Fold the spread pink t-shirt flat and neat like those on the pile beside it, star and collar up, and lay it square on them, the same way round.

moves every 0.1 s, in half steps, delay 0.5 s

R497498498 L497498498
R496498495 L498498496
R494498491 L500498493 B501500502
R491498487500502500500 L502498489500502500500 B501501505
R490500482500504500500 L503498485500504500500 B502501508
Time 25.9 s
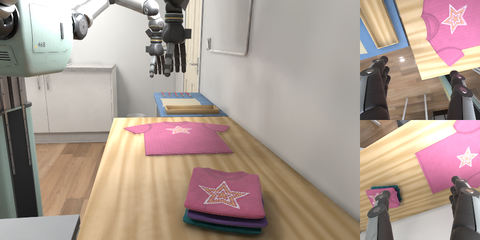C515 R496522488499600500520501598126t500425645i523574647m500574647r477574647e431436449 L473538611500600500480499402126t500576645i523426647m500426647r477426647e409441642

R488500478500504500500 L505498482500504500500 B503501510
R484498473500506500500 L507496478501506498500 B503501513
R483498468500506500500 L508498472501506498500 B504502514
R480498464500506500500 L508498469500506500500 B504502516
R479498463500508500500 L511498469500508500500 B505502518
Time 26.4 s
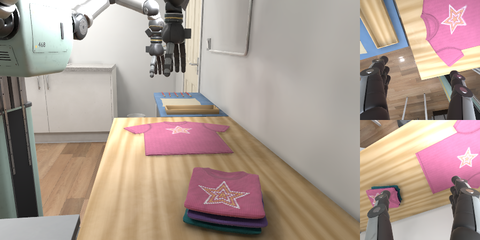C515 R496522488499600499520501598126t500425645i523574647m500574647r477574647e432435448 L473538611499600499480499402126t500576645i523426647m500426647r477426647e409440642

R478500460500508500500 L513498465500508500500 B505502520
R477498454500508500500 L510498462500508500500 B506502520
R475498453500508500500 L511498460498508499500 B505502521
R475498451500508500500 L513498458498508499500 B506503523
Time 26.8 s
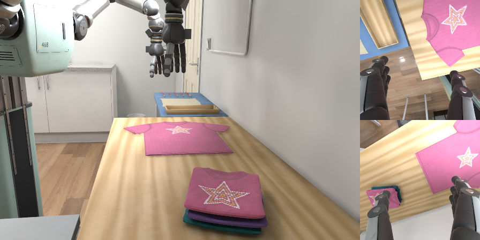C515 R496522488499600499520501598126t500425645i523574647m500574647r477574647e435434444 L473538611500600500480500402126t500576645i523426647m500426647r477426647e410438642

R474498452500510500500e482494458 L514496459500510500500 B506503523
R474498452500510500500 L515498458500510500500 B506503523
R476500452500510500500 L515500458500508500500 B506502523
R476500449500510500500 L514498456500508500500 B506502523
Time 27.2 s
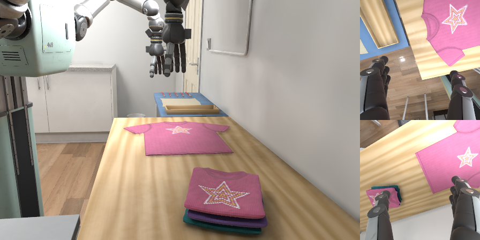C515 R496522488499600499520501598126t500425645i523574647m500574647r477574647e440434439 L473538611500600500480500402126t500576645i523426647m500426647r477426647e410435641

R475498451500508500500 L513496458500510500500 B506502523
R475498453500508500500 L513496461498510499500 B506503522
R478498457500508500500 L511498464498508499500 B505503520
R478500460500508500500 L512498467500506500500 B505502519
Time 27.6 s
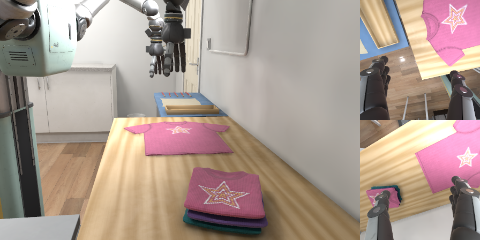C515 R496522488499600499520501598126t500425645i523574647m500574647r477574647e444433436 L473538611500600500480500402126t500576645i523426647m500426647r477426647e411433641

R479500463500506500500e485500471 L511500469500506500500 B505502518
R482498465500506500500e485498476 L511498469501506498500 B504502516
R486498470500506500500 L507498474500506500500 B503501514
R486498474500504500500 L506498480500506500500 B503501512
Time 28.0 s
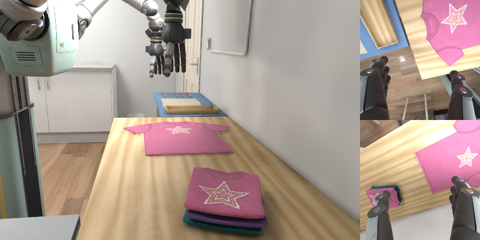C515 R496522488500600500520500598126t500425645i523574647m500574647r477574647e448433432 L473537611500600500480499402126t500576645i523426647m500426647r477426647e411431640

R488498478500504500500 L504498483 B503501509
R491500485 L504498486500502500500 B502501507
R494500491499502502500 L501498491 B501500505
R496498495
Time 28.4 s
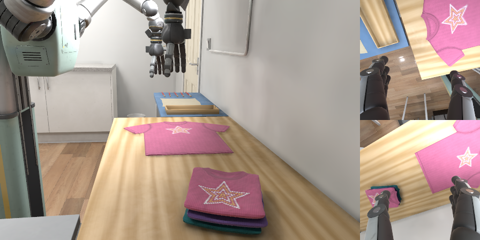C515 R496522488500600500520500598126t500425645i523574647m500574647r477574647e451433430 L473538611500600500480500402126t500576645i523426647m500426647r477426647e411429640

L497498498
hold
hold
hold
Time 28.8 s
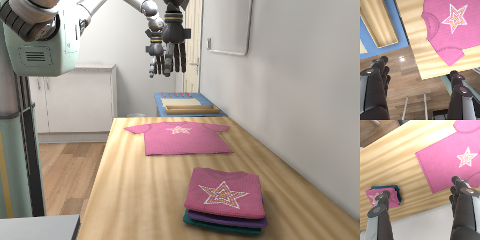C515 R496522488499600499520501598126t500425645i523574647m500574647r477574647e453434430 L472538611499600500480500402126t500576645i523426647m500426647r477426647e411429640

hold
L497498501
L496496502498496499500
L496492507498492499500
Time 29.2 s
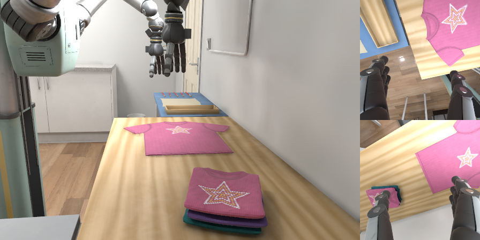C515 R496522488499600499520501598126t500425645i523574647m500574647r477574647e453434430 L472538611499600500480500402126t500576645i523426647m500426647r477426647e411429639

L495492511498490496500e489496502
L496490514496486495500e482496505
L496488517496482495500e479498510
L495486518494480494500e476500511
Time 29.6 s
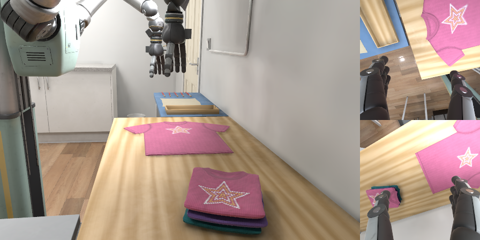C515 R496522488499600499520501598126t500425645i523574647m500574647r477574647e453434430 L472537611500600499482499402126t500576645i523426647m500426647r477426647e411429640

L493484522492478495500e468500513
L492484523492474495500e464502515
L492484523490470494500e460504517
L490484522488470492500e457506520
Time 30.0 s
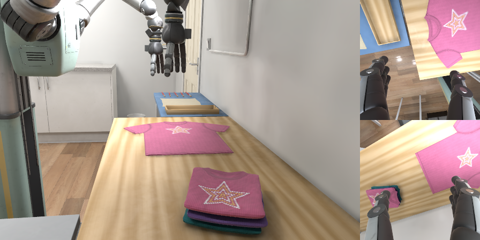C515 R496522488499600499520501598126t500425645i523574647m500574647r477574647e453434430 L472536614503600497492497400126t500576645i523426647m500426647r477426647e406428642

L490484522484468492500e453510522
L489484521481466493500e450512523
L488484519481464493500e448518521
L490486512478464493500e450524523
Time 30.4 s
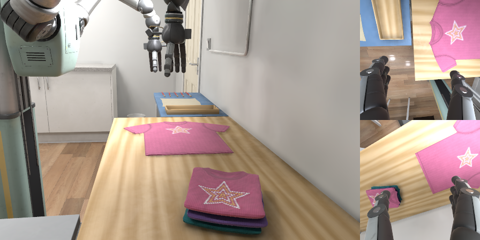C515 R496522488499600499520501598126t500425645i523574647m500574647r477574647e453434430 L471532620508599491511490401126t500576645i523426647m500426647r477426647e397429646

L490488508474464493500e449528524
L492490505471464493500e449532524
L494490498467464496500e451540525
L497492491466466497500e458546525
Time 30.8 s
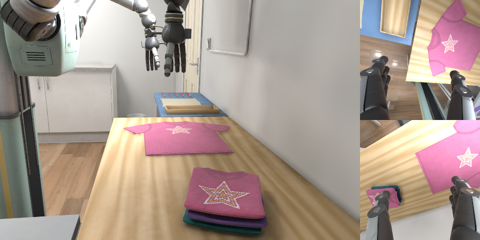C515 R496522488499600499520501598126t500425645i523574647m500574647r477574647e453434430 L469529624517597481535476410126t500576645i523426647m500426647r477426647e385432651

L499492483464466496500e458552525
L500494478462468500500e462558526
L501498477461470501500
L502506478463472505500e479570525
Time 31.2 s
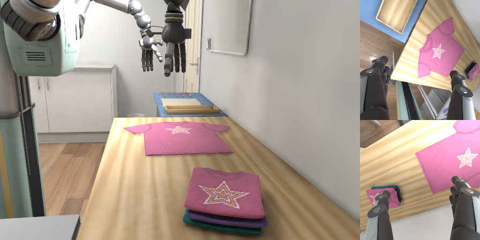C515 R496522488499600499520501598126t500425645i523574647m500574647r477574647e453434430 L468527625529590466556456430126t500576645i523426647m500426647r477426647e373439657

L502518478466474509500e488578526
L503530476468476513500e499580523
L505538470470478517500e510582521
L507540459473482520500e523582520
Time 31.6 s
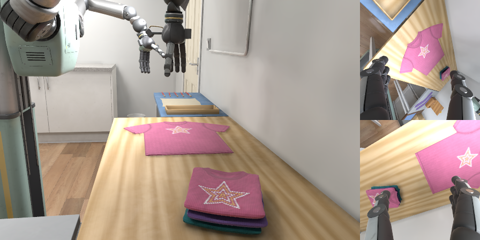C515 R496522488499600499520501598126t500425645i523574647m500574647r477574647e453434430 L469526620540576449571439465126t500576645i523426647m500426647r477426647e364452662

L509538449477486521500e535578515
L510538440479490522500e545572512
L511536431480494523500
L509532427485498524500e562558504
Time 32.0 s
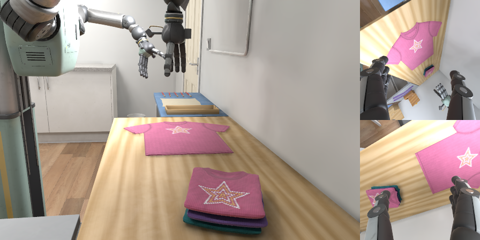C515 R496522488499600499520501598126t500425645i523574647m500574647r477574647e453434430 L471533614542567439582443493126t500576645i523426647m500426647r477426647e363468667

L508528424489500524500e570548502
L507526422494502525500e574534495
L505524422498504525500e584524492
L500520426502506523500e583514489
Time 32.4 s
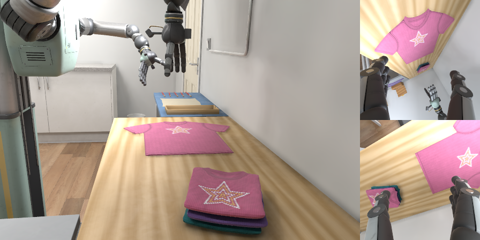C515 R496522488499600499520501598126t500425645i523574647m500574647r477574647e453434430 L473541601535564431590458507126t500576645i523426647m500426647r477426647e372484669

L497520434508504521500e581506485
L495520442512504522500e578494481
L494518451514506519500e580482480
L493518460518506516500e573476475
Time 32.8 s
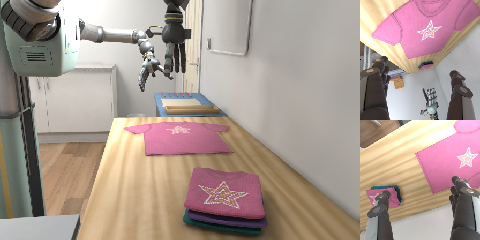C515 R496522488499600499520501598126t500425645i523574647m500574647r477574647e453434430 L474547586523566428596474507126t500576645i523426647m500426647r477426647e388491668

L492516471522504517500e574470474
L492516483524502515500e565462473
L494514491526500512500e559456471
L497512501528498508500e555452466
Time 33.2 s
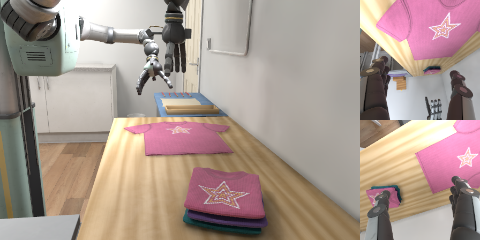C515 R496522488499600499520501598126t500425645i523574647m500574647r477574647e453434430 L473552574509573433599489501126t500576645i523426647m500426647r477426647e404490665

R497500498 L498512511529498507500e548456469
L501506517529496507500e543452470
L502504523528496504500e537450469
L502502527528496501500e530450467
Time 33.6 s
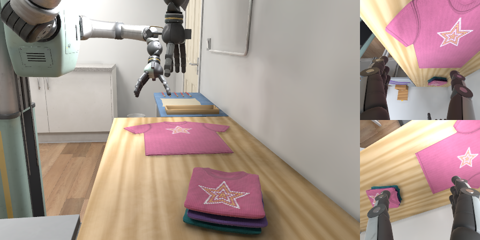C515 R496522488499600499520501598126t500425645i523574647m500574647r477574647e453434430 L472556570499584446600500499126t500576645i523426647m500426647r477426647e418482659

L503498528528494501500e527452470
L507494530526494500500e524456470
L507494533524494499500e519460474
L506492532520494499500e512464477
